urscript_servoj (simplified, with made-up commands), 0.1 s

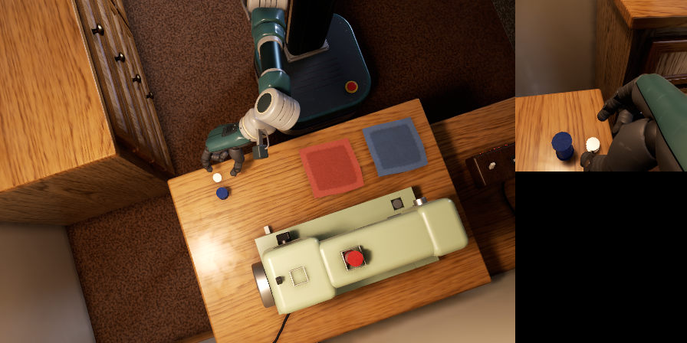R joints -10 5 18 120 143 89 -74, 373 -427 85, 47 -27 -84, -47 -88 2, 25, tips 15 19 125, 15 75 126, 6 44 74, -10 40 66, -21 39 59. Torso joints 733. Camera 552 -387 1120, -14 4 -99, 32 95 -1
servoj([-0.1672, 0.0822, 0.3084, 2.0857, 2.5028, 1.5577, -1.2867])
rq_move(188)
set_thumb([0.015, 0.019, 0.125])
set_index([0.015, 0.075, 0.126])
set_middle([0.006, 0.044, 0.074])
set_ring([-0.010, 0.040, 0.066])
set_little([-0.021, 0.039, 0.059])
set_torso([0.733])

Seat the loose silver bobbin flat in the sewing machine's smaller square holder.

servoj([-0.2218, 0.1345, 0.2911, 1.9985, 2.5437, 1.4890, -1.1703])
set_thumb([0.015, 0.018, 0.124])
set_ring([-0.010, 0.041, 0.065])
